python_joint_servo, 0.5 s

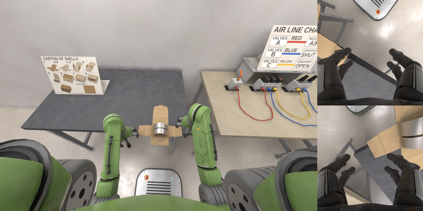R joints -7 -49 76 88 131 133 73, 398 -159 62, 18 2 -98, 41 91 9, 86, tips 19 -55 147, 18 47 147, -18 45 147, -18 -48 147. L joints 3 -48 55 108 58 -143 0, 326 203 25, 8 -2 -100, -57 82 -6, 89, tips 18 53 147, 18 -52 146, -18 -53 147, -18 53 147. Torso joints 717. Base. Head 2 54. Camera 104 3 704, 59 2 -81, 4 -100 0
right.servo_j([-0.125, -0.854, 1.332, 1.542, 2.282, 2.320, 1.276])
right.gripper.move(0.086)
right.move_thumb(0.019, -0.055, 0.147)
right.move_index(0.018, 0.047, 0.147)
right.move_middle(-0.018, 0.045, 0.147)
right.move_ring(-0.018, -0.048, 0.147)
left.servo_j([0.045, -0.833, 0.962, 1.886, 1.011, -2.503, -0.009])
left.gripper.move(0.089)
left.move_thumb(0.018, 0.053, 0.147)
left.move_index(0.018, -0.052, 0.146)
left.move_middle(-0.018, -0.053, 0.147)
left.move_ring(-0.018, 0.053, 0.147)
torso.move(0.717)
base.move(0.000, 0.000, 0.000)
head.move(0.037, 0.944)

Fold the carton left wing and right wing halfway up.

right.servo_j([0.014, -0.987, 1.168, 1.751, 2.298, 2.333, 1.310])
right.gripper.move(0.089)
right.move_thumb(0.019, -0.052, 0.147)
right.move_index(0.018, 0.053, 0.147)
right.move_middle(-0.018, 0.053, 0.147)
right.move_ring(-0.018, -0.053, 0.147)
left.servo_j([0.044, -0.841, 0.971, 1.872, 0.988, -2.475, -0.029])
left.move_index(0.018, -0.053, 0.146)
left.move_middle(-0.018, -0.053, 0.146)
torso.move(0.710)
